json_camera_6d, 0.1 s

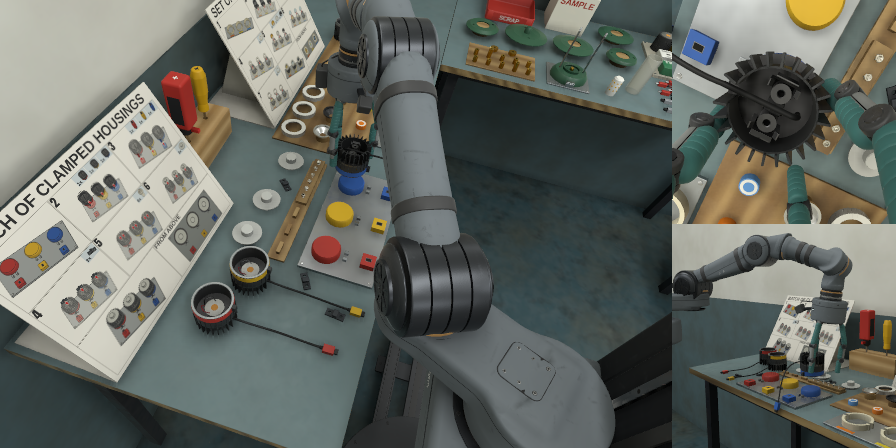R 24 -157 936, -6 71 70, -59 54 -60, 82. Base. Camera 1521, 10 -62 -78
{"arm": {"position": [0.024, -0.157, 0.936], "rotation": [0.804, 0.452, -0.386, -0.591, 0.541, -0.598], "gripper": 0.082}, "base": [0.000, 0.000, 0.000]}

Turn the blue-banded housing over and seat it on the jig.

{"arm": {"position": [0.026, -0.143, 0.954], "rotation": [0.801, 0.452, -0.391, -0.595, 0.540, -0.595], "gripper": 0.070}, "base": [0.000, 0.000, 0.000]}
